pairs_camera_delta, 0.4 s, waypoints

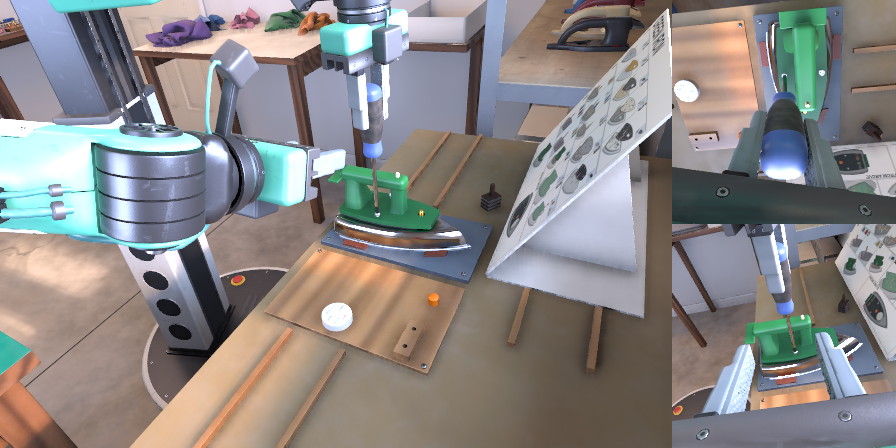R -27 -76 490, 50 -24 83, 86 22 -45, 52. L 47 -147 596, 11 80 59, 71 -48 52, 29. Base. Camera 1254, -11 -81 -58

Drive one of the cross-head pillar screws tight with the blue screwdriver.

R: position x=-1 y=+1 z=+0 | L: position x=+2 y=-3 z=-2 rotation rx=-2.3 ry=-17.9 rz=-12.8 grip=-11 | base forward=+0 left=+0 turn_left=+0.0
